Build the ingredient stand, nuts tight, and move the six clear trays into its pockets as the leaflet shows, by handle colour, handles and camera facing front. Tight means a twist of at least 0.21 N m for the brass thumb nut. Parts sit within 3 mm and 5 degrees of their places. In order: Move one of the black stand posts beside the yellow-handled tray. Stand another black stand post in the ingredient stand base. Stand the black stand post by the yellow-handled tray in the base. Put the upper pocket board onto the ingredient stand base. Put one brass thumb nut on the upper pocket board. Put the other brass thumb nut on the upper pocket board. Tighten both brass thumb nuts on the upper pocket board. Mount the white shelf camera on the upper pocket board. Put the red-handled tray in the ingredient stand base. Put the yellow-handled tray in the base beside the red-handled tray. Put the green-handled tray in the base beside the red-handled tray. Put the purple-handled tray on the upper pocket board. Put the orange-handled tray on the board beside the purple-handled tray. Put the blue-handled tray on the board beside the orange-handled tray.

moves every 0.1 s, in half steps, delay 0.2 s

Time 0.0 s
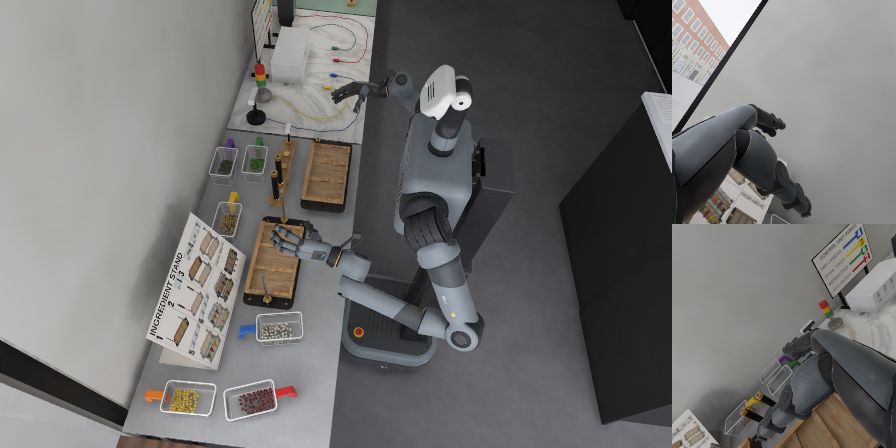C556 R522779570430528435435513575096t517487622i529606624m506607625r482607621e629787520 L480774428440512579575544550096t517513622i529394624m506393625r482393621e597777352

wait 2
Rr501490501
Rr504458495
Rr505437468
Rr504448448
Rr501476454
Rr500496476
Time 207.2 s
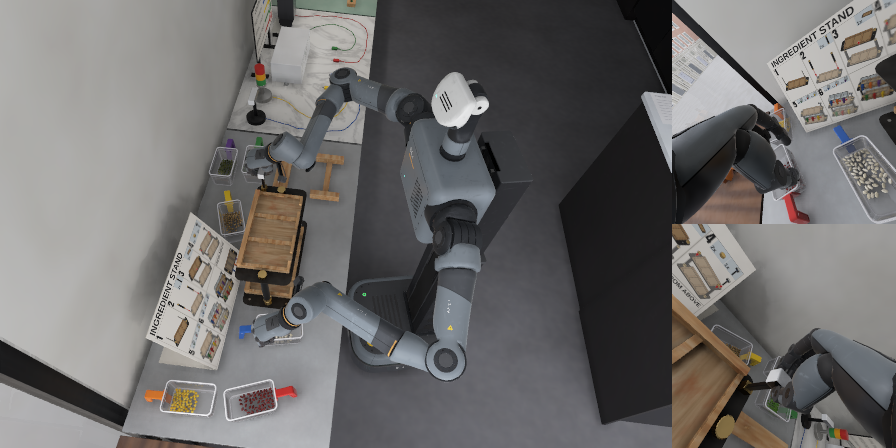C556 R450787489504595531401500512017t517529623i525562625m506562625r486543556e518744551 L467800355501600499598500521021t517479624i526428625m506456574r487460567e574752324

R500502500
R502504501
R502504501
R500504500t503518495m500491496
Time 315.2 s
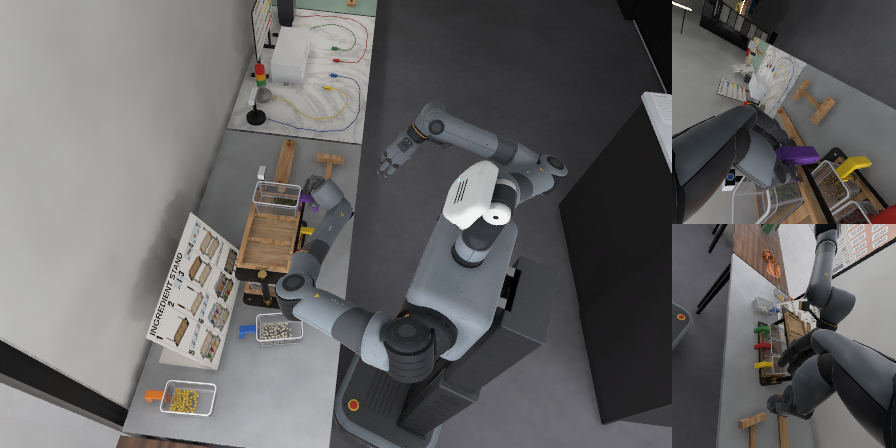C556 R556769483478595522429500430044t516516624i526577625m506577624r487541566e658732450 L494795468463593505485500401024t517475624i525434625m506434625r486435621e487736355

hold
Li500499500
hold
hold
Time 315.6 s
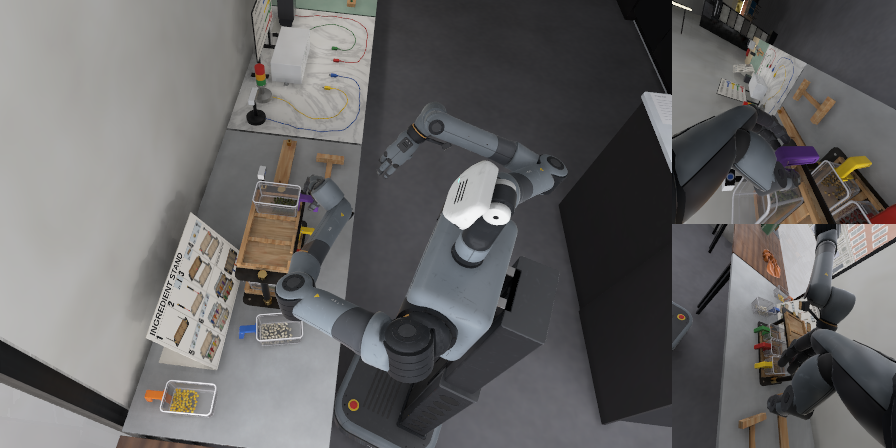C556 R556769483478595522429500430044t516516624i526577625m506577624r487541566e658732450 L494795468463593505485500401044t516484624i526424625m506423625r485423621e487736355

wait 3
L504490498t500504500i500495500m500495500r500496500
L508476498t500509500i501490500m500490500r499490500e493482501
L515458497500498500500t500514500i501485500m500485500r499486500
L520446493499494497500t500517500i502483500m500483500r499484500
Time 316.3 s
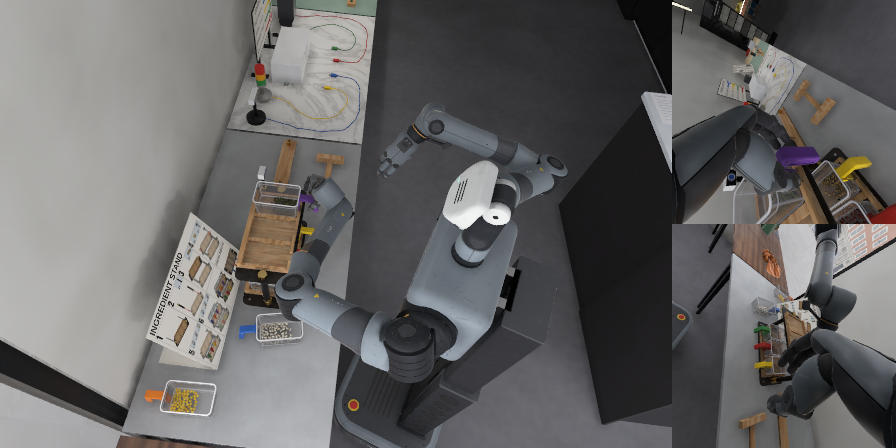C556 R556769483478595522429500430044t516516624i526577625m506577624r487541566e658732450 L495793468463593505485500401052t516487624i527419625m506419625r484419621e487734355

L507452479500482496500t500518499i501485500m500482499r498483500
L492470466499472493500t501516498i501489499m500485499r499485500
L478482450499466493500i501492499
L467488437499464493500i501495499
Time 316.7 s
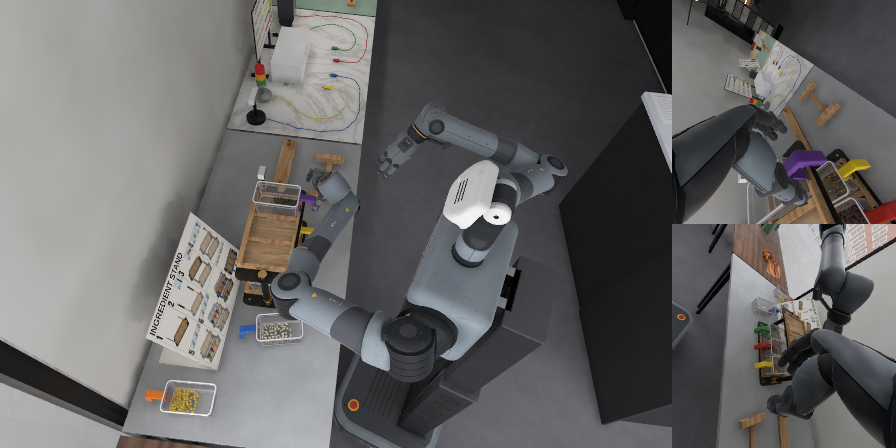C556 R556769483478595522429500430044t516516624i526577625m506577624r487541566e658732450 L497783463465594501498500400094t516509623i529399625m506397625r482397622e484732353

L462492430500464491500e476506449
L458496428500464491500i500499500e478506446
L455500429500464491500e483512444
L455504429502464492500e486512444
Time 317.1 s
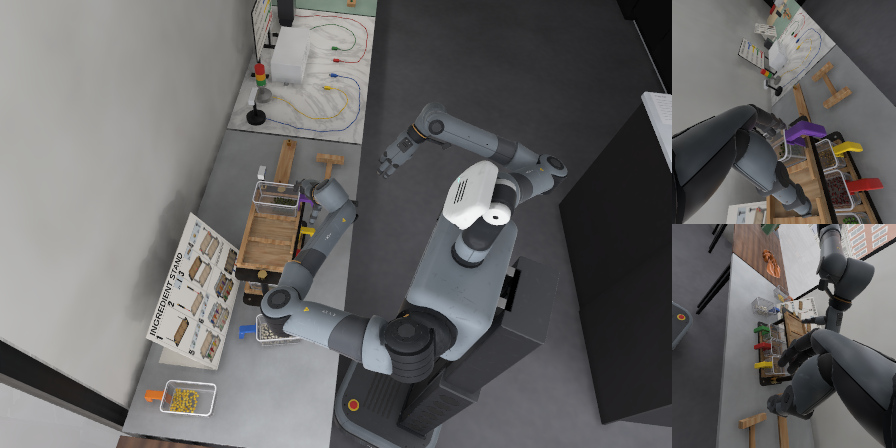C556 R556769483478595522429500430044t516516624i526577625m506577624r487541566e658732450 L489781449472596493525500403096t517513622i529394624m506393624r482394621e479734342

L455506429502464492500
L455506429502462492500
L454510430501464494500
L455512433503464495500
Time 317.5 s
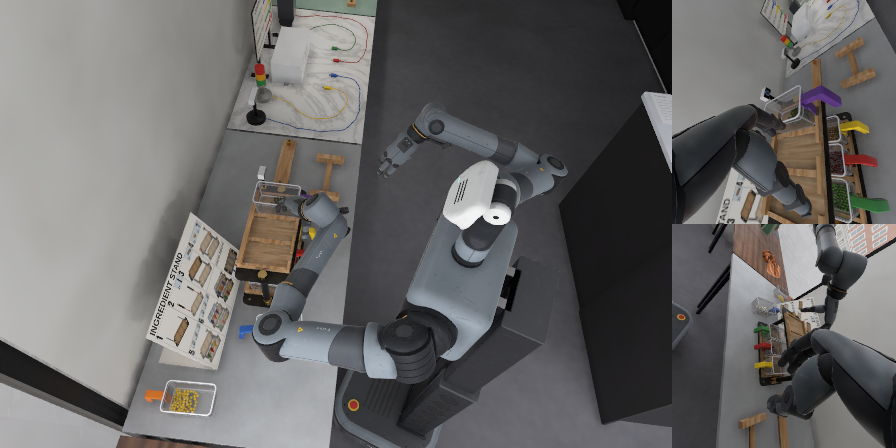C556 R556769483478595522429500430044t516516624i526577625m506577624r487541566e658732450 L480782433481598489551500414096t517513622i529395624m506393624r482394621e477737329

L457512434506464494500e498508446
L458512437506464494500
L460514441504464493500
L461518443505464496500
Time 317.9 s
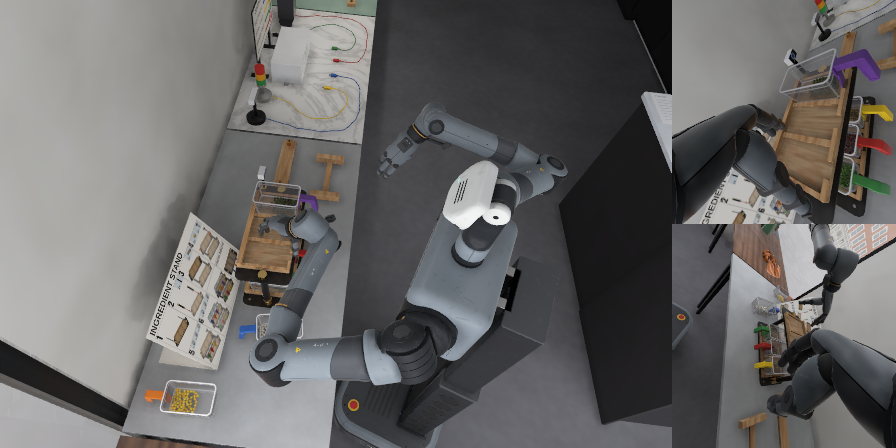C556 R556769483478595522429500430044t516516624i526577625m506577624r487541566e658732450 L469785417490599489575500433096t517513622i529395624m506393624r482394621e477740317

L462518446506464497500
L463518447505464496500
L462518449506464497500e508506466
L462520449506464497500e508506466
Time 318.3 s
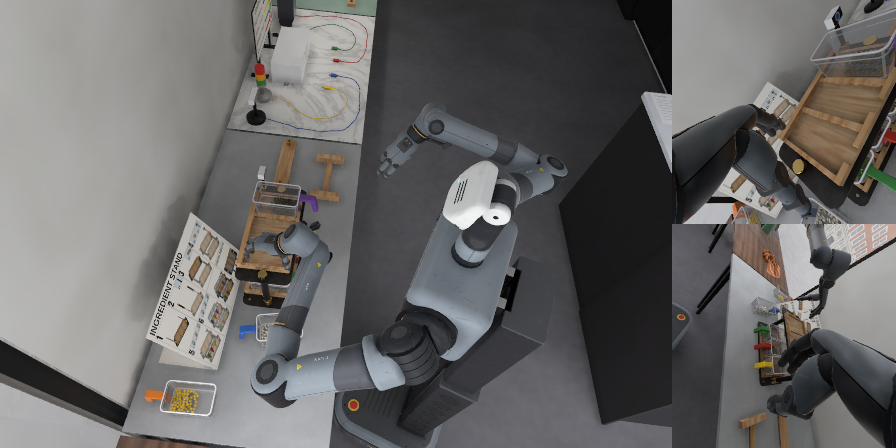C556 R556769483478595522429500430044t516516624i526577625m506577624r487541566e658732450 L462789406496600491588500453096t517513622i529395624m506393624r482394621e479743308

L464522450506464497500e512510467
L464522450508464498500e512512470
L466522451507464499500e511510472
L468522452507464499500
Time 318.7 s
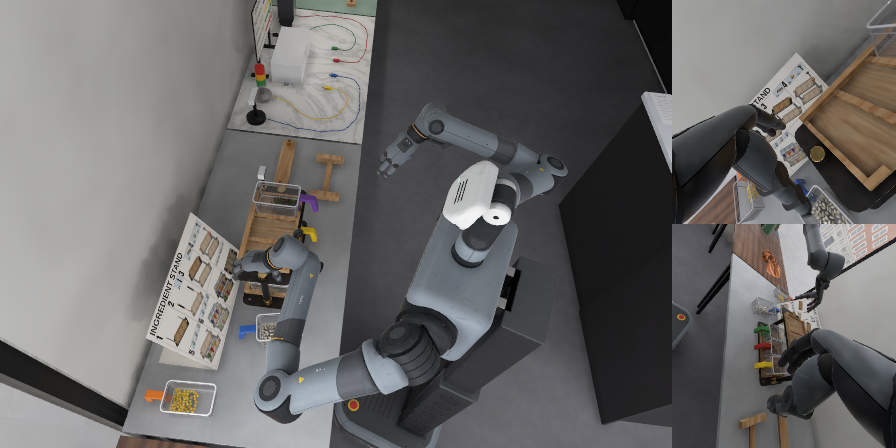C556 R556769483478595522429500430044t516516624i526577625m506577624r487541566e658732450 L454793395500600497598499479096t517513622i529395624m506393624r482394621e481745300

L467524453509464500500
L465526452509464500500
L466524451508464502500
L467526449506464501500
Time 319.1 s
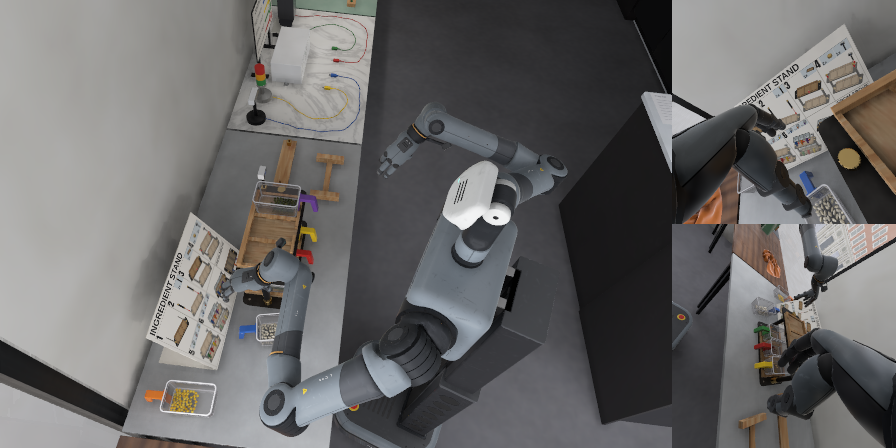C556 R556769483478595522429500430044t516516624i526577625m506577624r487541566e658732450 L446799384500600504599500511096t517513622i529395624m506393624r482394621e485748295

L466528451506464501500e513506482
L467528449508464502500e512506484
L465528448507464504500e513508482
L466530446507464504500
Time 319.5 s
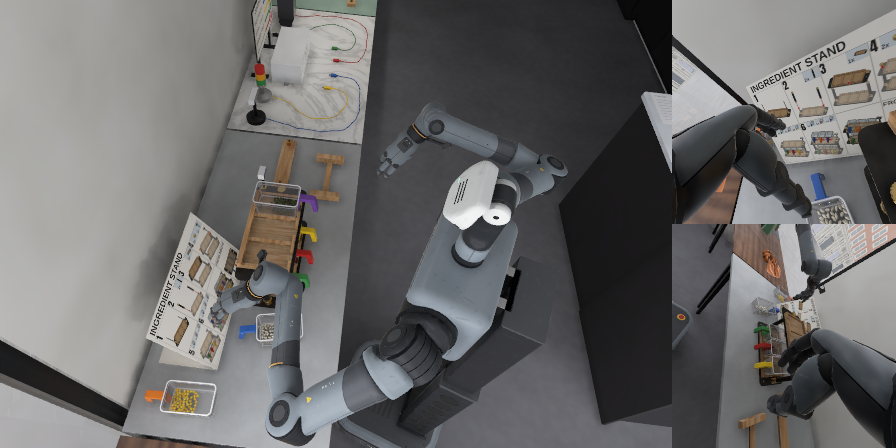C556 R556769483478595522429500430044t516516624i526577625m506577624r487541566e658732450 L439805373497600509593499537096t517513622i529395624m506393624r482394621e488750291

L465528444507464504500
L466530442506464506500
L465532441506464506500
L463530440506464506500e510506490
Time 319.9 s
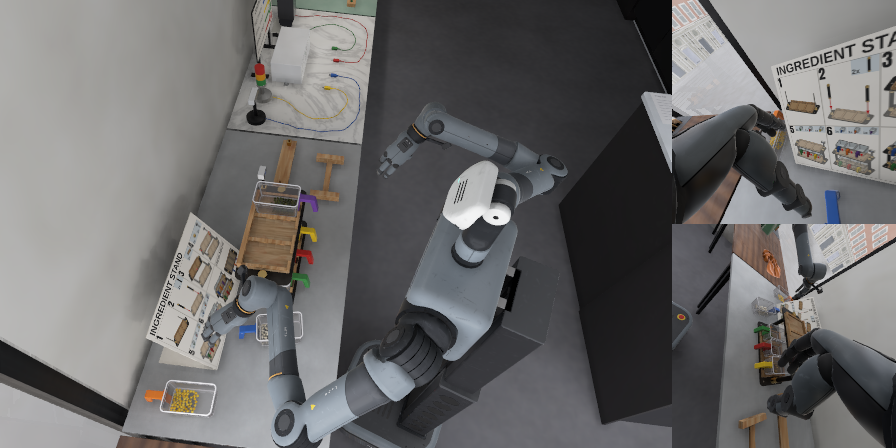C556 R556769483478595522429500430044t516516624i526577625m506577624r487541566e658732450 L431812360490599513579500561096t517513622i529395624m506393624r482394621e491752287

L463532435505464507500e509504492
L463532435505464507500e510508494
L463534435505464507500e508510498
L461534434505464507500
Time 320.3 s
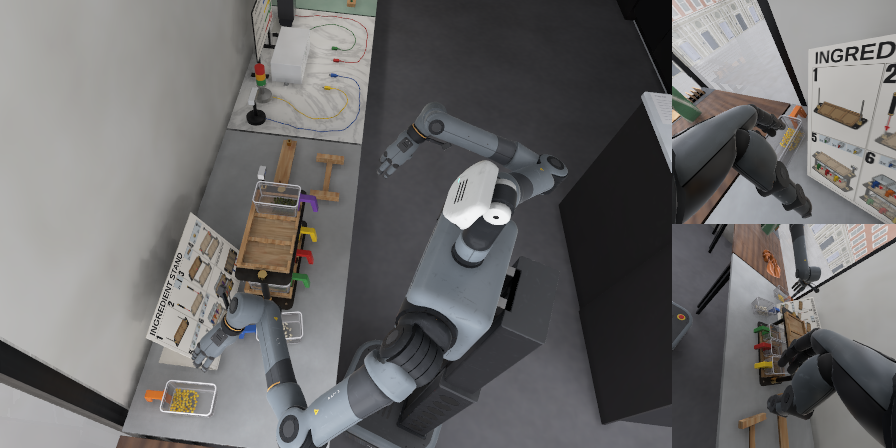C556 R556769483478595522429500430044t516516624i526577625m506577624r487541566e658732450 L423818348483598514562500579096t517513622i529395624m506393624r482394621e493754286

L461534434503464506500
L463538435502464508500
L464538438502464508500
L466538442502466508500
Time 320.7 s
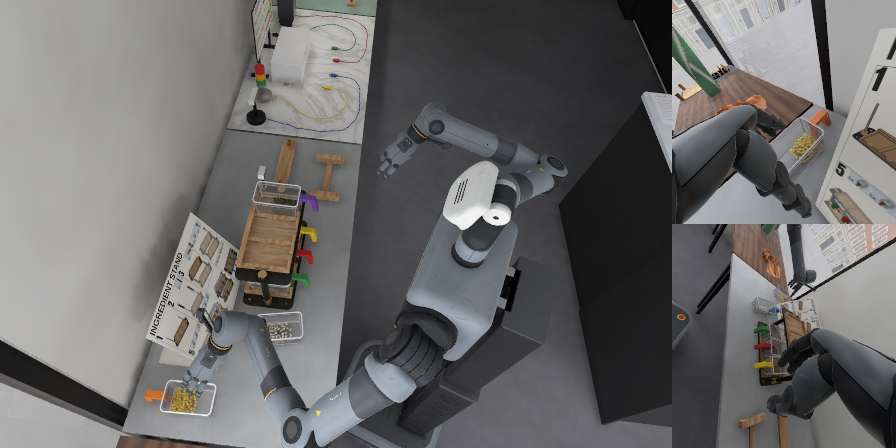C556 R556769483478595522429500430044t516516624i526577625m506577624r487541566e658732450 L414826334475596511538500592096t517513622i529395624m506393624r482394621e495757287

L470536455502468508500
L477532468501472507500
L487524483500480504500
L492514493498488503500
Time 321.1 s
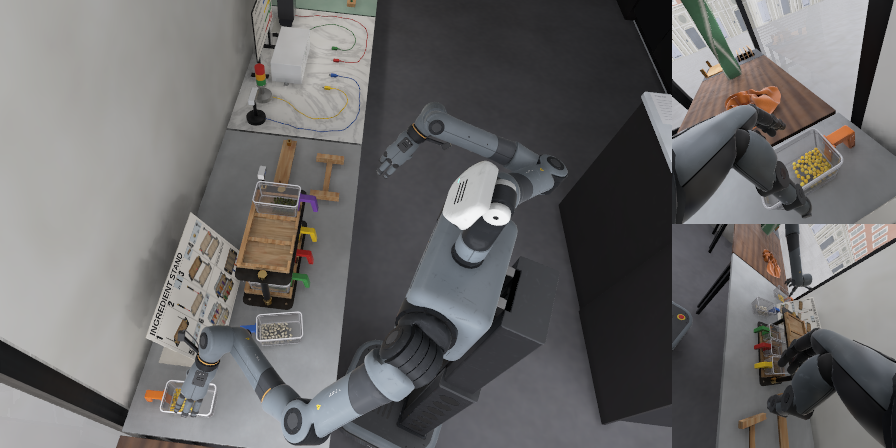C556 R556769483478595522429500430044t516516624i526577625m506577624r487541566e658732450 L407834323468594505514499599096t517513622i529395624m506393624r482394621e494760294

hold
hold
hold
hold
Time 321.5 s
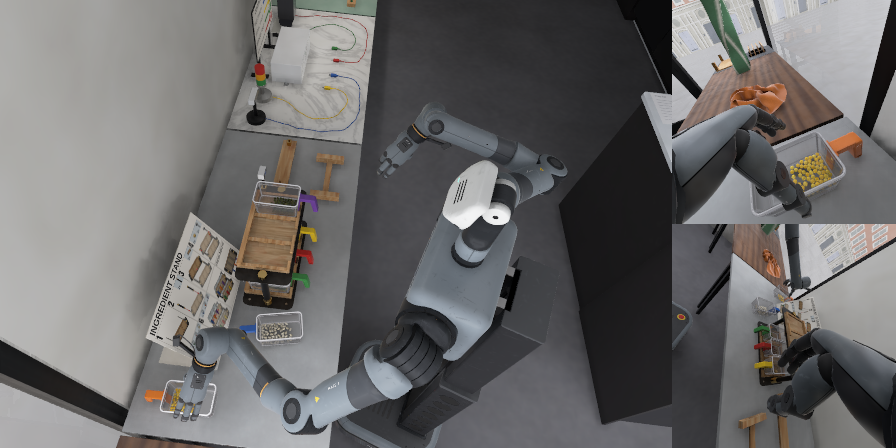C556 R556769483478595522429500430044t516516624i526577625m506577624r487541566e658732450 L406836322466594503509500600096t517513622i529395624m506393624r482394621e494761297

L500508500
L497516501e495498509
L494526503
L489534503
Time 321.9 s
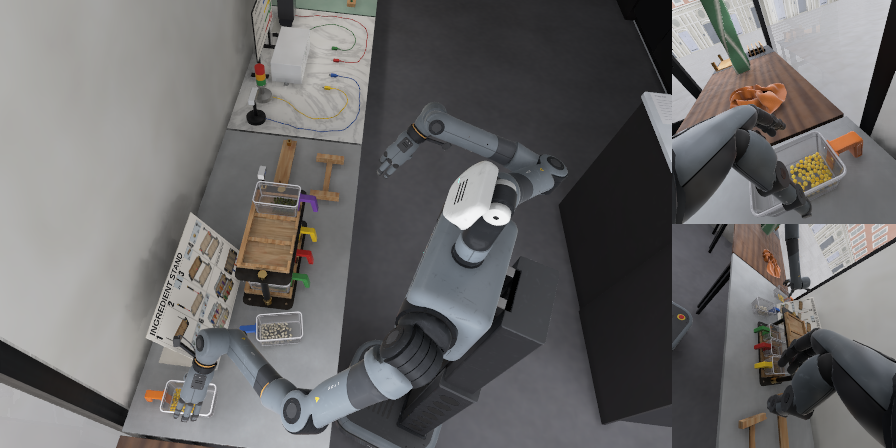C556 R556769483478595522429500430044t516516624i526577625m506577624r487541566e658732450 L406837322466594503509500600096t517513622i529395624m506393624r482394621e494761298

L490540501
L487538502
L490528501
L495516501
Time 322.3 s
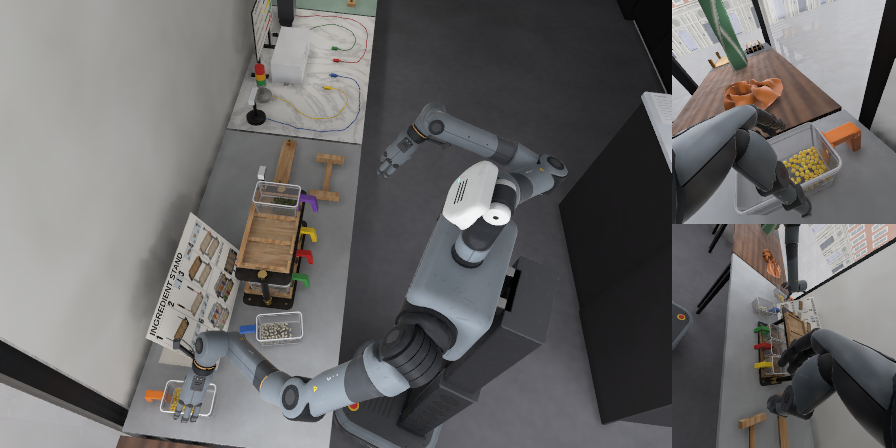C556 R556769483478595522429500430044t516516624i526577625m506577624r487541566e658732450 L403846323466594503509500600096t517513622i529395624m506393624r482394621e493762307

L498508499
hold
L500502500
hold
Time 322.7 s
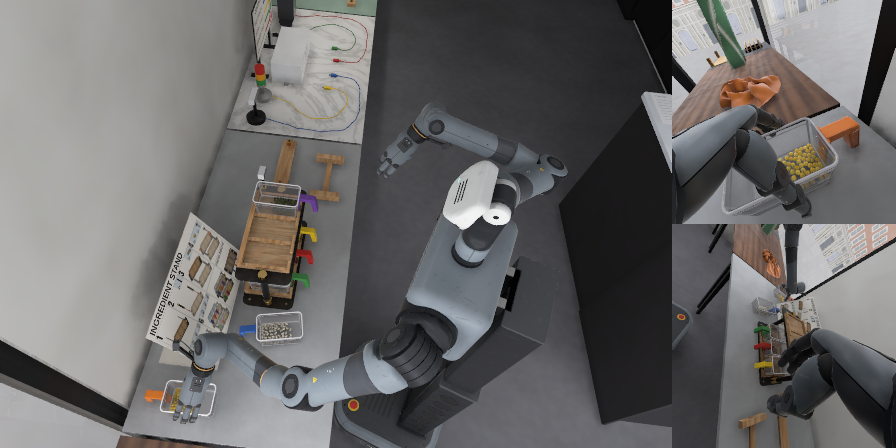C556 R556769483478595522429500430044t516516624i526577625m506577624r487541566e658732450 L403848323466594503509501600096t517513622i529394624m506393624r482394621e493763310

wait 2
Lt500495501m500506500r500504500
hold
Lt499495501i500501500m500506500r500504500
Lt499492501m500506500r500504500
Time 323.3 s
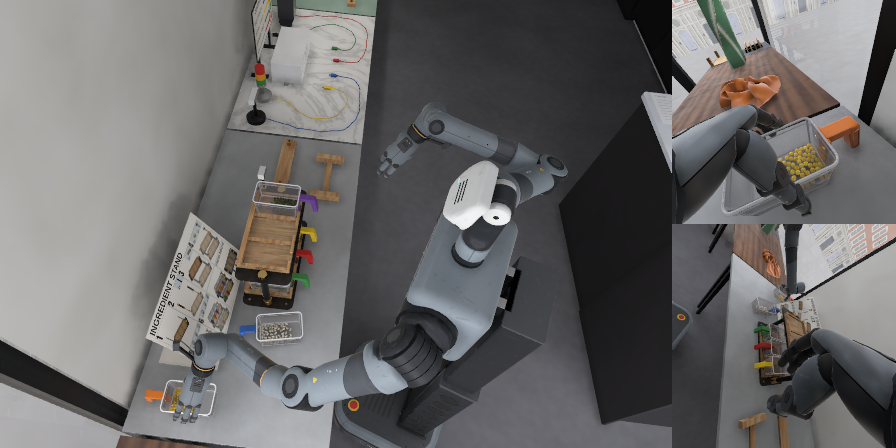C556 R556769483478595522429500430044t516516624i526577625m506577624r487541566e658732450 L403848323466594503509501600096t517509623i529394624m506399624r482397621e493763310

Lt500492501m500506500r500504500
Lt500498501m500506501r500504500
Lm500506500r500504500
Lt500493501i500502500m500501500r500504500
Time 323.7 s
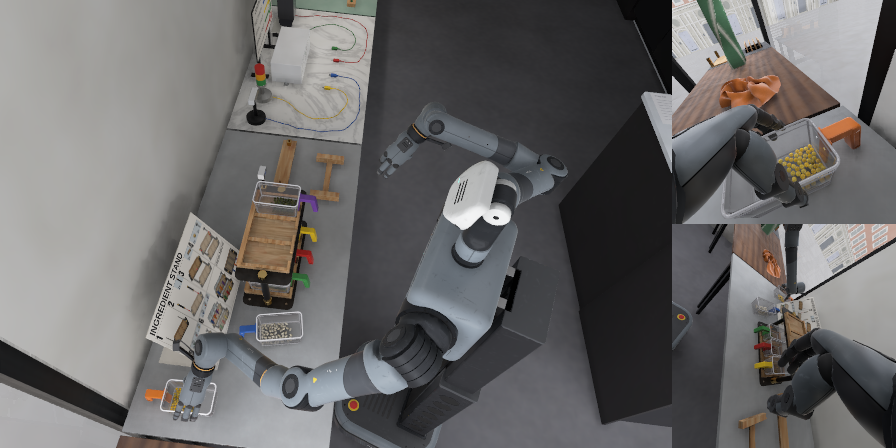C556 R556769483478595522429500430044t516516624i526577625m506577624r487541566e658732450 L403848323466594503509501600089t517505623i529396624m506404624r483401621e493763310

Lt501482502i500505502m500502500
Lt501475501i500508502m500504500
Li499509502m500506500r500502500
Lt500482501m500508500r500504500
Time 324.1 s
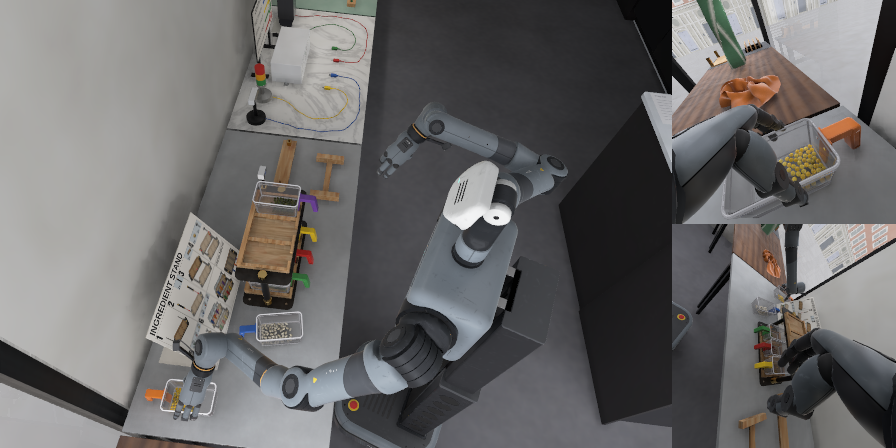C556 R556769483478595522429500430044t516516624i526577625m506577624r487541566e658732450 L403848323466594503509500600085t517501624i529398625m506403624r483404621e493763310

hold
hold
R498500499 L499490497
L499476497
L499454497502506501500
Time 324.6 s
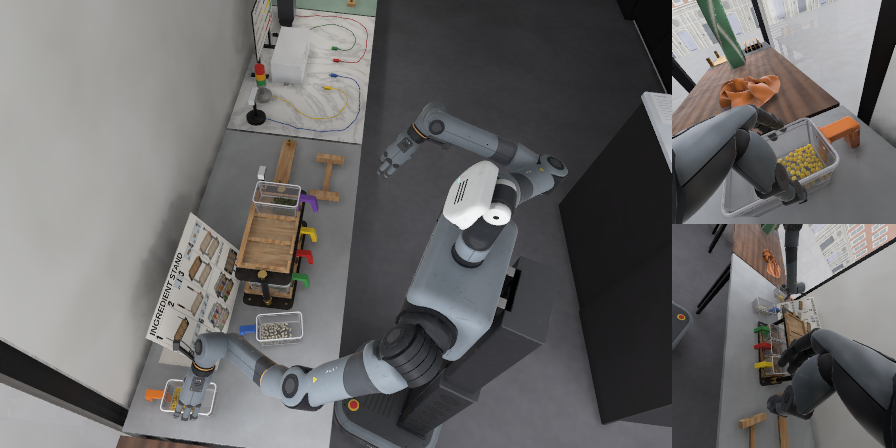C556 R556769483478595522429500430044t516516624i526577625m506577624r487541566e658732450 L403846323466594503509500600083t517501624i528400625m506404624r483404621e493763309

L503436495502512501500
R503498499 L506432485500522500500e504474412
L510438478500532500500
L515448474501538498500
